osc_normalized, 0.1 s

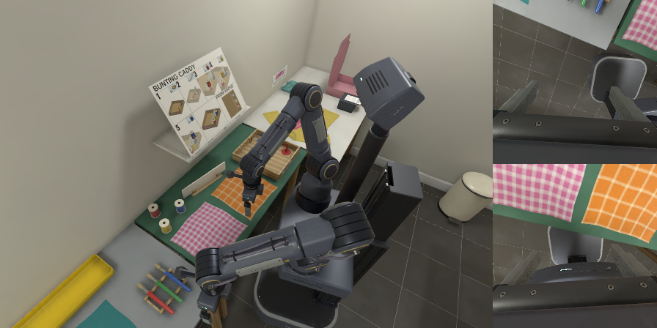R 310 34 195, -2 -4 -100, 5 -100 4, 110. L 301 433 253, 0 0 -100, 0 -100 0, 110. Base. Camera 167 640 1065, 19 -67 -72, -96 -29 2

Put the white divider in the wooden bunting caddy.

[0.009, -0.037, -0.052, -0.024, 0.016, 0.047, -1.00, 0.000, 0.000, 0.000, 0.000, 0.000, 0.000, -1.00, 0.000, 0.000, 0.000]
